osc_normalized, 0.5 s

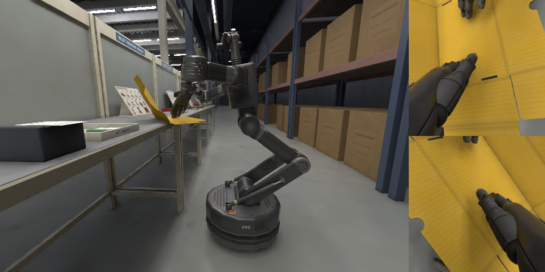R 410 -94 834, -13 -17 -98, 61 76 -21, 29, tips 56 104 74, 27 143 97, 5 152 103, -17 145 97, -40 124 84. L 348 165 867, -27 21 -94, -75 56 34, 28, tips 55 -104 74, 26 -140 101, 5 -153 102, -18 -145 97, -40 -123 85. Base. Camera 137 1257 938, 10 -98 -18, -99 -10 -2

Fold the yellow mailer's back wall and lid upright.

[0.000, -0.007, 0.011, -0.007, 0.004, 0.002, 0.71, 0.000, 0.000, 0.000, 0.000, 0.000, 0.000, -0.007, 0.005, -0.007, 0.000, 0.000, 0.000, 0.000, 0.000, 0.000, 0.283, 0.131, -0.085, -0.002, 0.004, -0.049, 0.42, 0.000, 0.000, 0.000, 0.000, 0.000, 0.000, 0.000, 0.000, 0.000, 0.000, 0.000, 0.000, 0.000, 0.000, 0.000, 0.000, 0.000, 0.000]
